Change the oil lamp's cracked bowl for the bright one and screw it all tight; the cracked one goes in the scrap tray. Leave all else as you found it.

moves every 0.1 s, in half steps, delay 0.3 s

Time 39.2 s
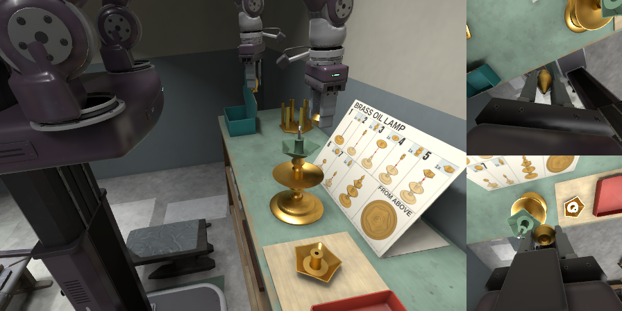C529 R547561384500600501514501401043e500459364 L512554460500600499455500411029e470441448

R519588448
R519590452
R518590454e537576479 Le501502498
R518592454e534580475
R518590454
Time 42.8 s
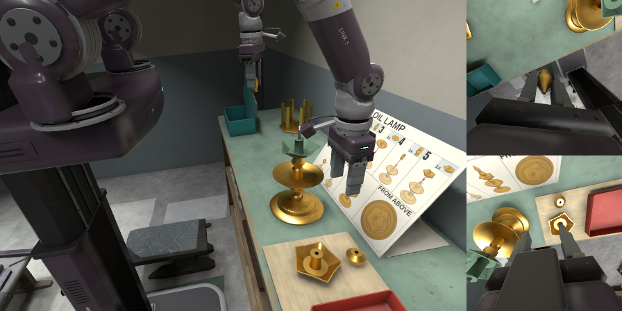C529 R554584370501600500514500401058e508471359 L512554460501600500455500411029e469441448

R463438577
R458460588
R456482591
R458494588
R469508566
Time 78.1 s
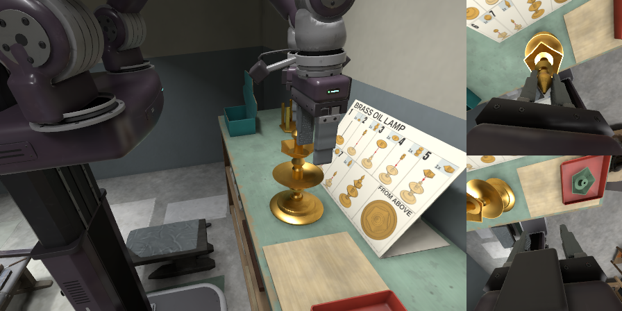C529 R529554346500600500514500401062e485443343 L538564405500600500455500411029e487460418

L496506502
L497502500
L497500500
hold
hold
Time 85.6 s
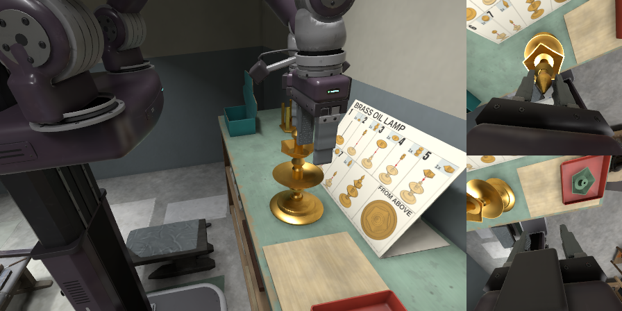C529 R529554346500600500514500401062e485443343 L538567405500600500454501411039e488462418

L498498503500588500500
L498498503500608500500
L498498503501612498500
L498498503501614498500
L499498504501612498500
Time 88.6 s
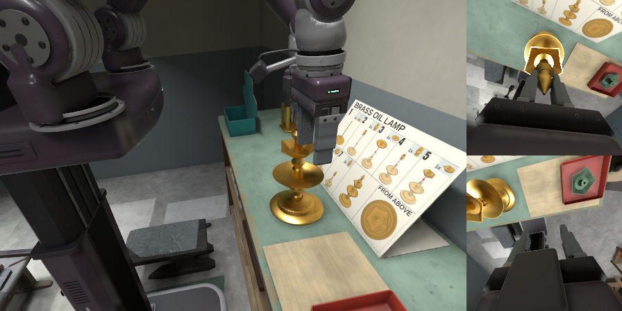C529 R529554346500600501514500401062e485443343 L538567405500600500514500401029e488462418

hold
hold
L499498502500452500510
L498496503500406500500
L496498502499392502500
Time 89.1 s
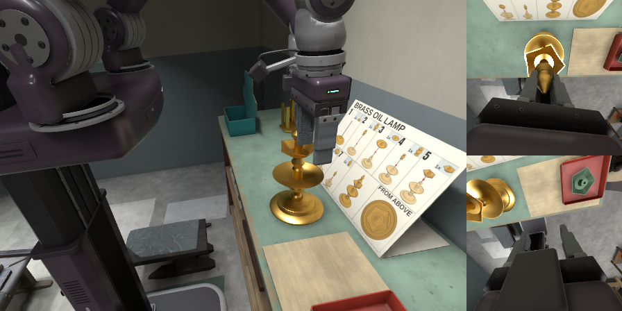C529 R529554346500600501514500401062e485443343 L538567405500600500495500400029e488462418

L496498499498390499500
L497498500498390499500
L497498500499390502500
L497498500499390502500
L497498500500388500500
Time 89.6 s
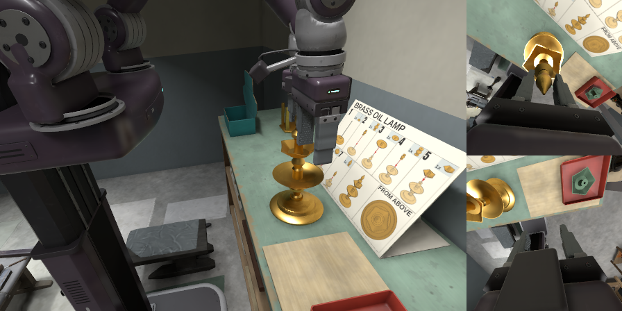C529 R529554346500600500514500401062e485443343 L539567405501600500573499432039e487462418

L496498502500388500500
L496498502500390500500
L499498502499390502500
L497498500497388500500
L497498500498388499500
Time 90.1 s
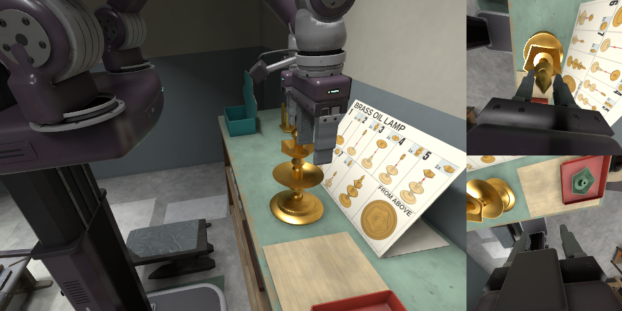C529 R529554346500600500514500401062e485443343 L538567405501600500596499528039e487462418

L497498500500388500500
L497500500499390502500
L499500502497390500500
L498498503498388499500
L496498502500390500500
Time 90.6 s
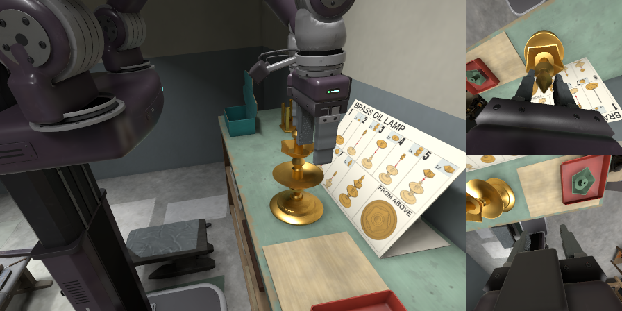C529 R529554346500600500514500401062e485443343 L538567405500600500523500597039e488462418

L497498500500388500500
L497498500498390499500
L497498500497390500500
L497498500497390500500
L499498502500390500500
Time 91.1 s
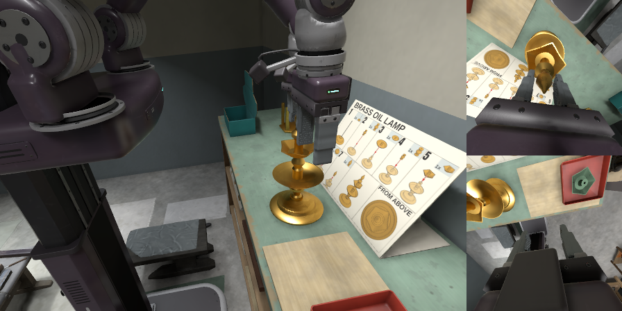C529 R529554346500600500514500401062e485443343 L539567405501600501427500569039e487462418

L497498500500388500500
L497498500498390499500
L497498500498388499500
L496498502499388502500
L496498502499398502500
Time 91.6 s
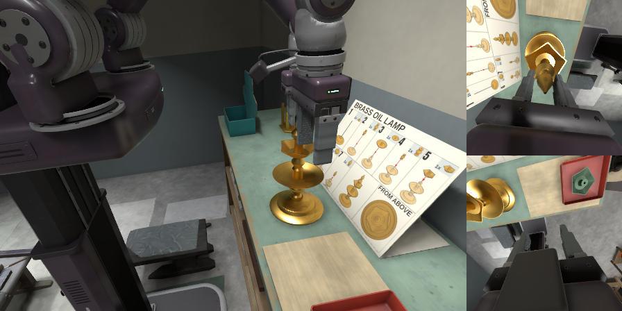C529 R529554346500600500514500401062e485443343 L538567405500600500404500472039e488462418

L499498502500436500500
hold
hold
hold
L497498500501546498461
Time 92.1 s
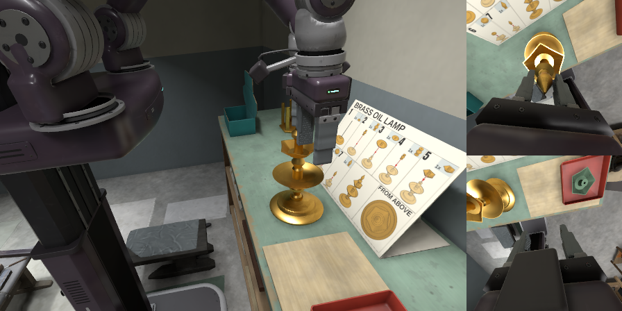C529 R529554346500600500514500401062e485443343 L539567405500600500454500411039e488462418

L494498501501592498500
L496498502500610500500
L496498502500612500500
L496498502501612498500
L498498503501612498500
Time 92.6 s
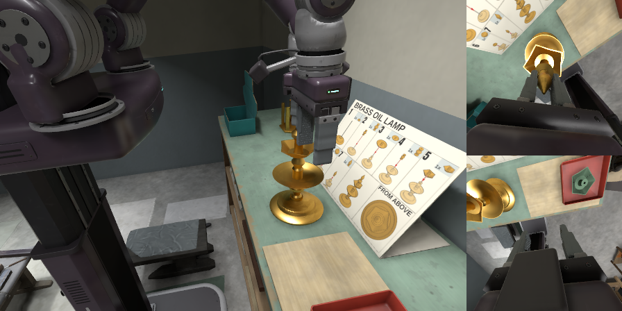C529 R529554346500600501514501401062e485443343 L538567405501600500421501439029e487462418

L498498503501612498500
L498498503501612498500
L498498503501610498500
L499498504501612498500
L500498503501612498500
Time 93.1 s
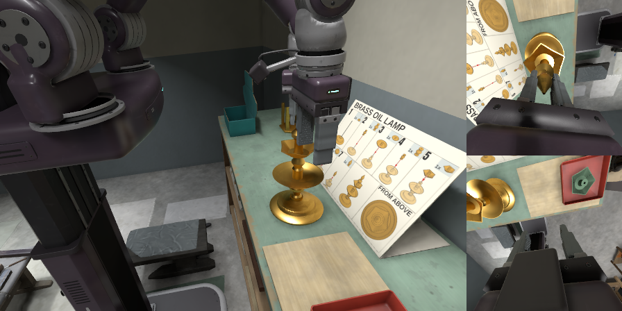C529 R529554346500600501514501401062e485443343 L538567405500600500407500538029e487462418

L500498503501610498500
L500498503502610497500
L500498503501612496500
L500498500501610498500
L500498500501610498500
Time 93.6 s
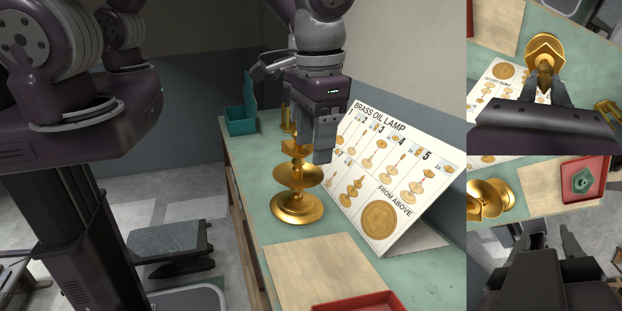C529 R529554346500600501514500401062e485443343 L538567405499600500475500597029e488462418

L500498500501612498500
L500498500501610498500
L500498500501610498500
L498498499501610498500
L498498499502612497500
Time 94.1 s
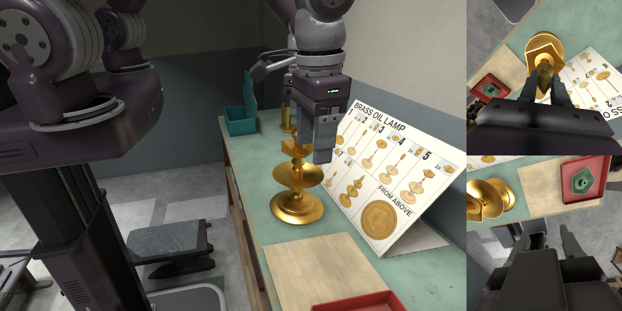C529 R529554346500600500514500401062e485443343 L538567405500600500579500561029e488462418

L498498499502610497500
L498498499500610497500
L498498499500610497500
L497498498500610497500
L496498499500610497500
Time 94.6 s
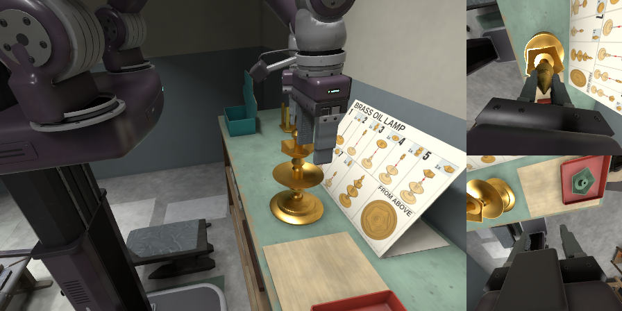C529 R530554346500600500514500401062e485443343 L538567406500600500593501463029e488462418

L496498499500608497500
L496498499498602499500
L496498499500566500500
L494498501500524500500
hold
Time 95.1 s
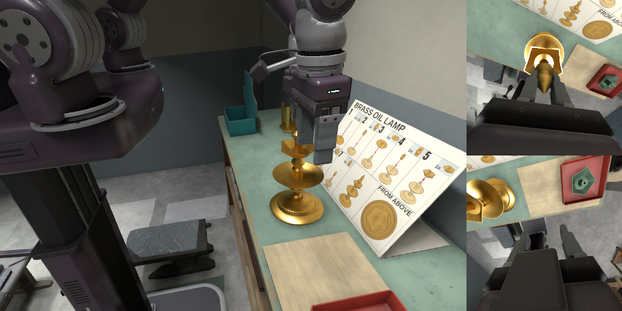C529 R530554346500600500514500401062e485443343 L538567405500600500516500401029e487462418

hold
L494500501500452500510
L494500501498406499500
L494500501498388499500
L499498502499386502500
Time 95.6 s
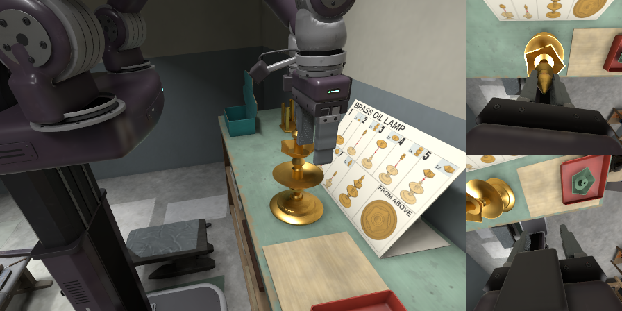C529 R530554346500600500514500401062e485443343 L538567405500600500496500400029e487462418

L500498500499388502500
L499498502500390500500
L497498500500388500500
L496498502498388499500
L496498502498390499500
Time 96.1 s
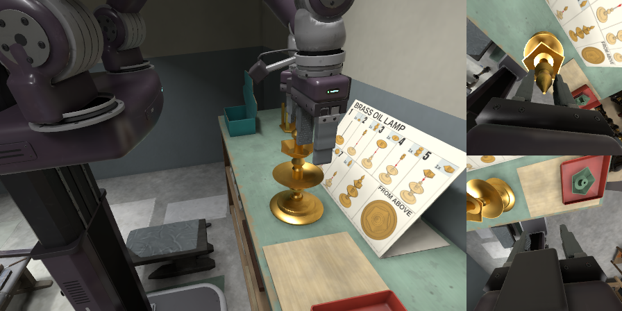C529 R529554346500600500514500401062e485443343 L538567405500600500586500449039e487462418

L497498500499390502500
L497498500499390502500
L499500502499390502500
L499500502498390499500
L497498500498390499500
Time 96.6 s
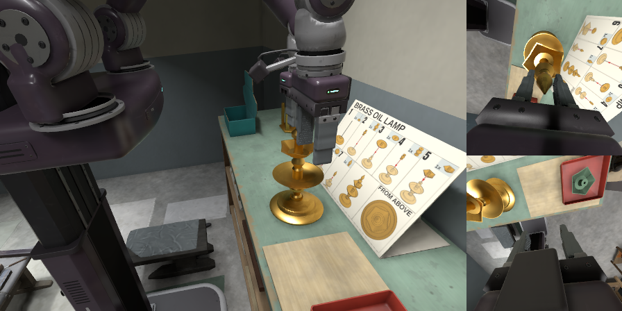C529 R529554346500600500514500401062e485443343 L538567405500600500587500549039e487462418

L494496501499390502500
L496498502499390502500
L499498502500390500500
L499498502498390499500
L497498500498388499500
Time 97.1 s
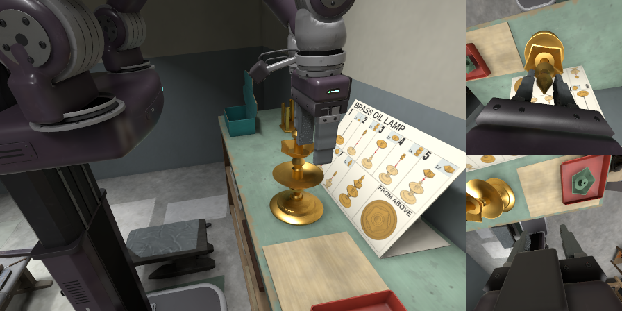C529 R529554346500600500514500401062e485443343 L538567405500600500502500600039e488462418

L497498500500390500500
L497498500499388502500
L497498500497390500500
L497498500498390499500
L497498500500388500500
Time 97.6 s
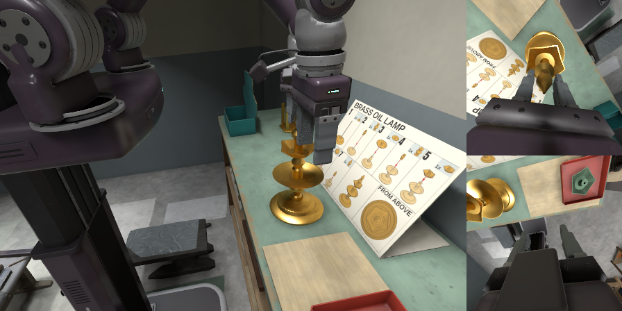C529 R529554346500600500514500401062e485443343 L538567405500600501415500552039e488462418

L497498500500390500500
L499500502498390499500
L499500502498390499500
L496498502500398500500
L496498502500436500500
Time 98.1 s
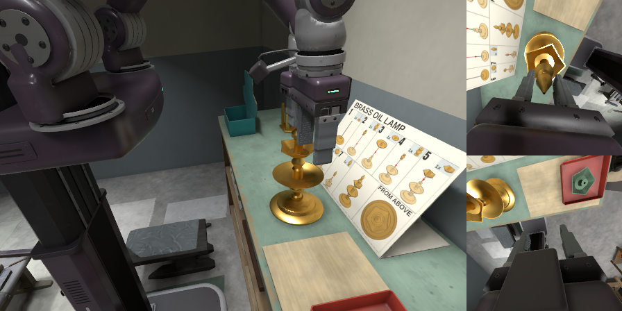C529 R529554346500600500514500401062e485443343 L538567405500600500412500453039e488462418

L497498500500476500500
hold
hold
L497498500500546500461
L499498502500592500500
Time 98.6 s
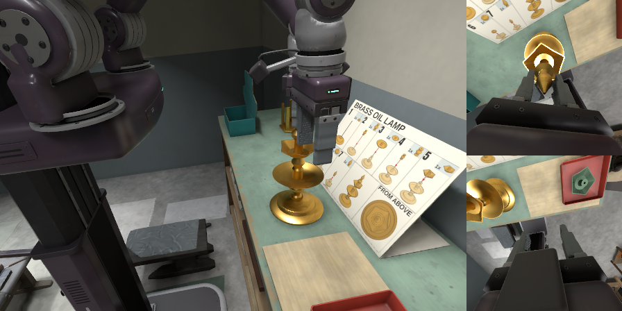C529 R529554346500600500514500401062e485443343 L538567405500600500455500411039e487462418

L499498502501610498500
L499498502501612498500
L499498502501612498500
L499498502501610498500
L499498502501610498500
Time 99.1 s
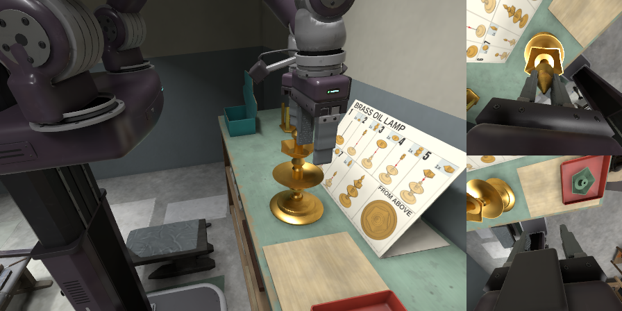C529 R529554346500600500514500401062e485443343 L538568405500600500410500457029e488462418

L499498502501610498500
L499498502501612498500
L499498502501610498500
L499498502501610498500
L499498502501610498500
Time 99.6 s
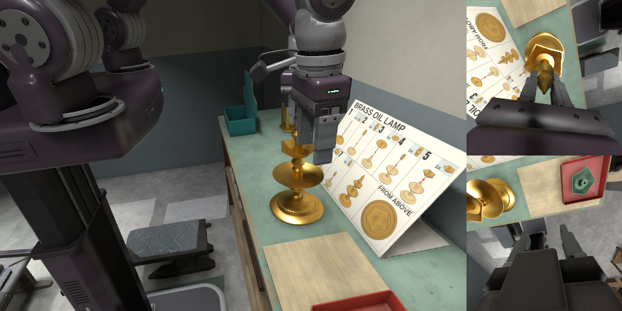C529 R529554346500600500514500401062e485443343 L538568405500600500418500557029e488463418

L499498502501610498500
L499498502501612498500
L499498502501610498500
L499498502500610497500
L499498502500612497500
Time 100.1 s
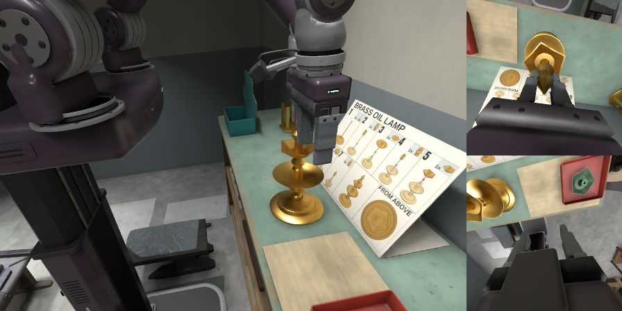C529 R529554346500600500514500401062e485443343 L538568405500600500507500600029e488463418

L499498502501612498500
L499498502501612498500
L499498502501612498500
L499498502502612497500
L499498502502610497500
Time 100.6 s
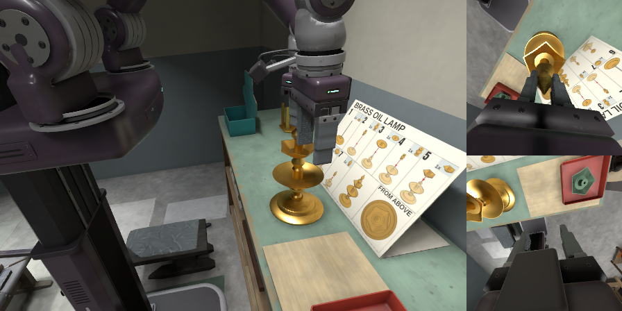C529 R529554346500600500514500401062e485443343 L538568405500600500590501544029e488463418

L499498502500610497500
L499498502500610497500
L497498500500610497500
L497498500500610497500
L497498500500612497500
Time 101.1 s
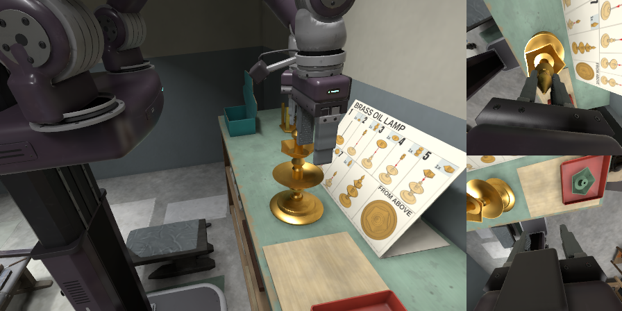C529 R529554346500600501514500401062e485443343 L538568405499600500583501444029e488463418

L497498500500604497500
L497498500498564499500
L497498500500524500500
hold
hold
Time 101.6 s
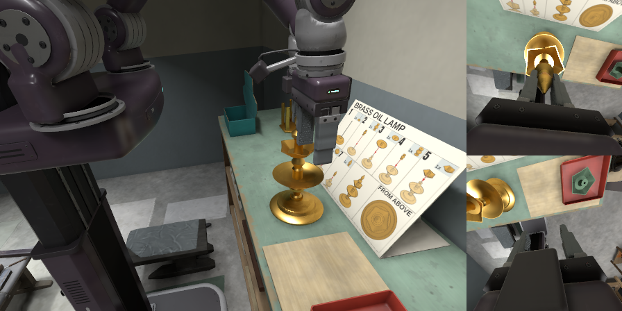C529 R529554346500600500514500401062e485443343 L538568405500600500500500400029e488463418

L497498500498452499510
L497498500498406499500
L497498500499388502500
L496498502499390502500
L499498502500390500500
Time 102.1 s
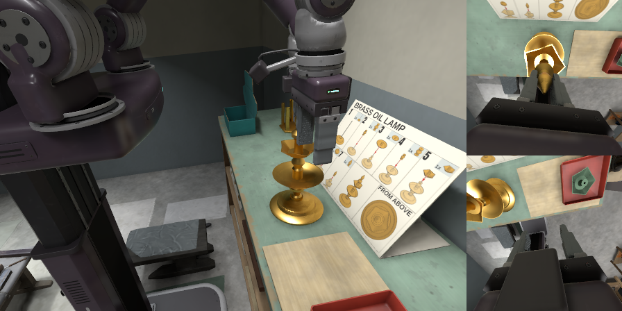C529 R529554346500600500514500401062e485443343 L538568405501600500520500402039e487462418

L499498502500390500500
L497498500498390499500
L497498500498390499500
L496498502499390502500
L496498502499390502500
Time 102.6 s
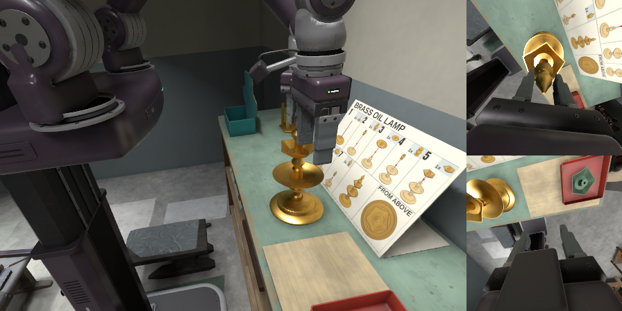C529 R529554346500600500514500401062e485443343 L538568405500600500595500468039e487462418

L499498502500390500500
L497498500500390500500
L497498500497388500500
L497498500497388500500
L497498500500388500500
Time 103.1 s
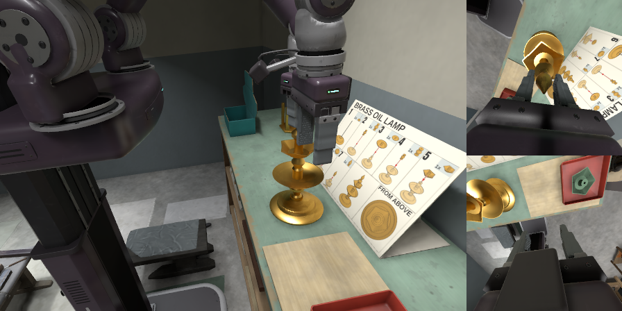C529 R529554346500600500514500401062e485443343 L538568405500600501576499565039e487463418

L497498500500390500500
L499498502498390499500
L498498503498390499500
L496498502499388502500
L497498500499398502500
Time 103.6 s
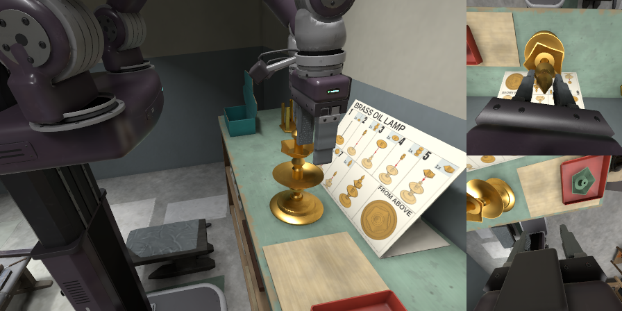C529 R529554346500600500514500401062e485443343 L538568405501600500482500598039e487462418

L497500500498436499500
hold
L497498500500496500500
hold
hold
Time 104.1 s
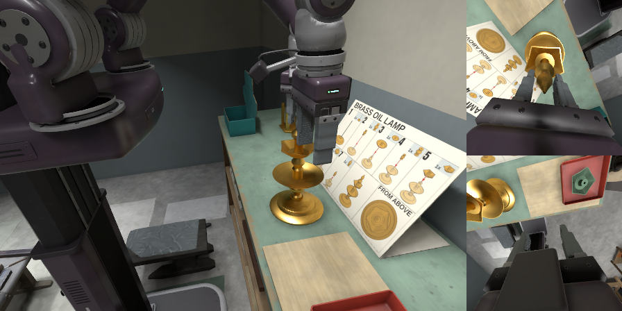C529 R529554346500600500514500401062e485443343 L538568405501600500416500554039e487462418

L499498502500538500461
L499498502500572500500
L500498503501586498500
L500498503501586498500
L499498502500586500500
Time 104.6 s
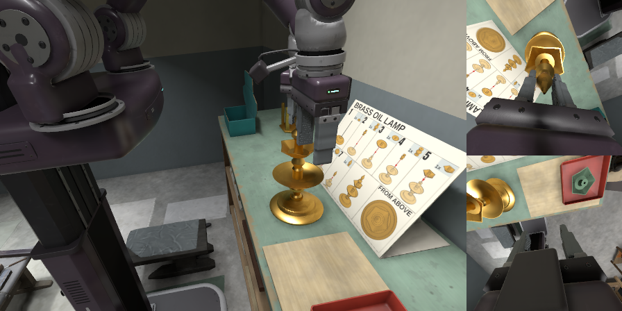C529 R529554346500600500514500401062e485443343 L538568405500600500427500568029e488463418

L499498502500586500500
L499498502500584500500
L499498502501584498500
L499498502501586498500
L499498502501584498500
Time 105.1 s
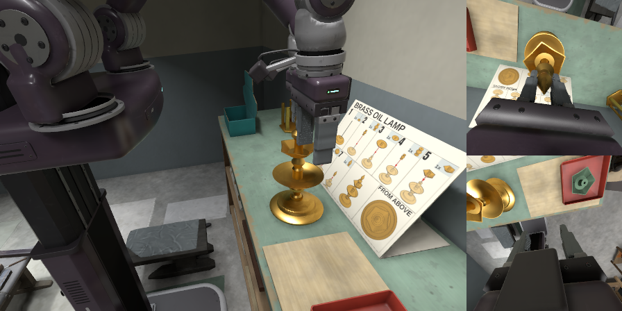C529 R529554346500600500514500401062e485443343 L538568405500600500499500600029e488463418

L499498502501584498500
L499498502501586498500
L499498502501584498500
L499498502501586498500
L499498502501586498500
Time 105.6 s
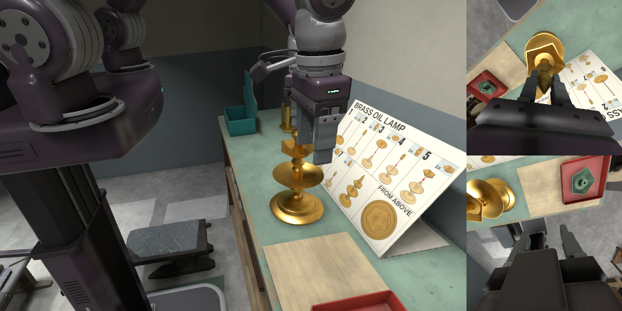C529 R529554346500600500514500401062e485443343 L538568405500600500571500570029e488463418

L499498502501584498500
L499498502501586498500
L499498502501586498500
L499498502501586498500
L499498502500582497500
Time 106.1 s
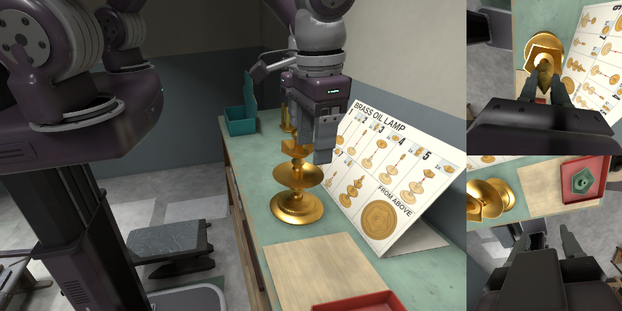C529 R529554346500600500514500401062e485443343 L538568405500600500600500498029e488463418

L497498500500472500500
hold
hold
hold
hold
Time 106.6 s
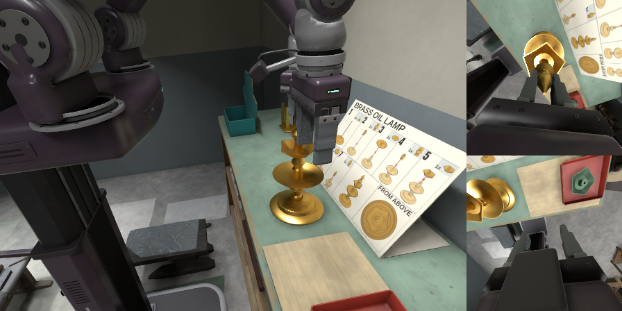C529 R529554346500600500514500401062e485443343 L538568405500600501595500469030e488463418

L497498500500498500540
L497498500500498500540
L497498500500498500540
L499498502500500500525
hold
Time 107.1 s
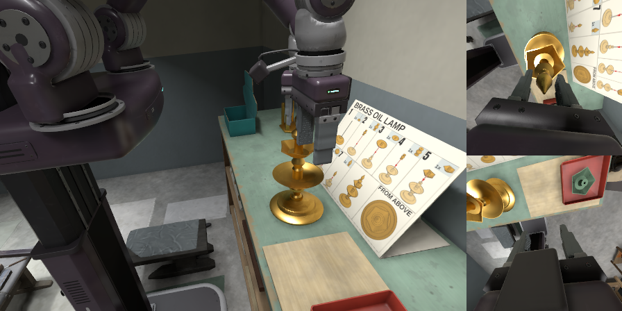C529 R529554346500600500514500401062e485443343 L538568405500600501596500471062e488463418

hold
L496490502
L496474502
L496452502
L493430503
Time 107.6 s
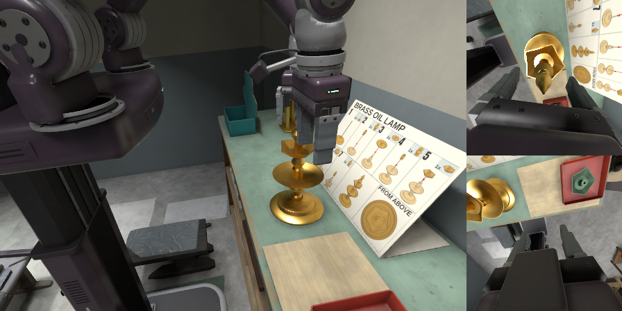C529 R529554346500600500514500401062e485443343 L538567405500600501596501471094e487462418

L489428505
L481442509
L469462517499500502500
L456478528
L440488536
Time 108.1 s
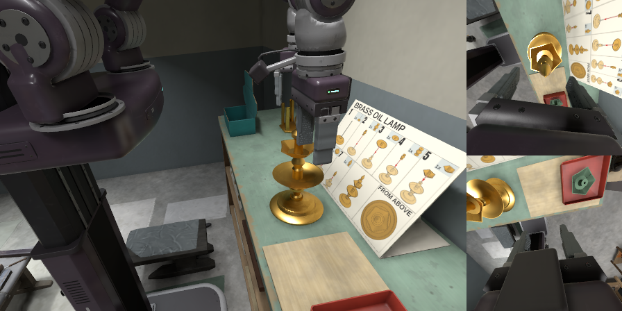C529 R529554346500600501514500401062e485443343 L537552406500600501596500471094e481453420

L425490545
L415490548
L414492550
L425492545
L442494535
